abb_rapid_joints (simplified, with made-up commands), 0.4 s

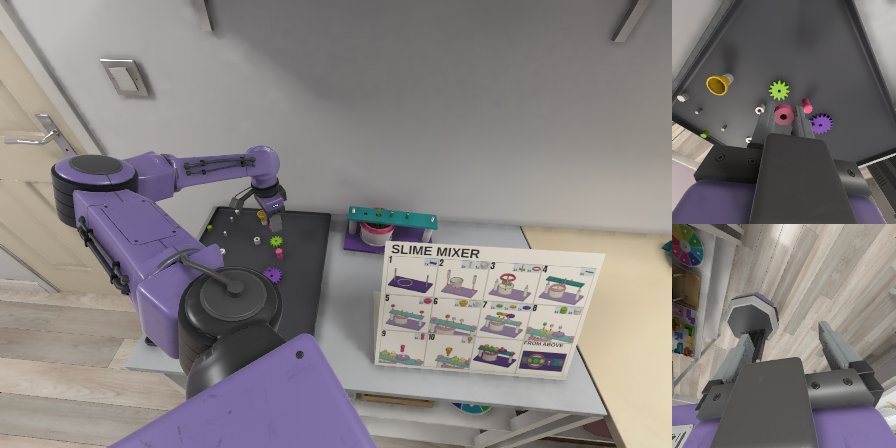R joints 170 -19 -34 129 44 -65 -31, 347 -376 304, 0 0 -100, 0 -100 0, 94. L joints 70 116 85 96 -62 -78 2, 251 661 100, 0 1 -100, 3 -100 -1, 27. Torso joints 755. Base. Head 58 46. Camera 93 68 712, 37 59 -72, 85 -53 0
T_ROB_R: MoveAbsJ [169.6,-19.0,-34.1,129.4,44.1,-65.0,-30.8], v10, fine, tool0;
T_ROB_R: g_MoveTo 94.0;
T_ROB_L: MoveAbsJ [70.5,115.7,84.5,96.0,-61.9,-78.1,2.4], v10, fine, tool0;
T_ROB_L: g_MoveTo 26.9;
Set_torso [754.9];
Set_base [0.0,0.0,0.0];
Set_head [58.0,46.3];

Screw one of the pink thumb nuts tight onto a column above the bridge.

T_ROB_L: MoveAbsJ [68.5,104.3,95.4,97.4,-61.2,-87.7,35.4], v300, fine, tool0;
T_ROB_L: g_MoveTo 14.3;
Set_head [57.9,46.3];
